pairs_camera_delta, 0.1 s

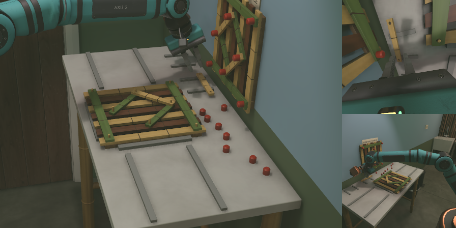R 74 -152 1772, 33 75 57, -91 42 -3, 23. Camera 853, 4 -85 -52

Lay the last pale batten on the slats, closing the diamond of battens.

position x=+7 y=+3 z=+6 rotation rx=+0.0 ry=+1.1 rz=+0.5
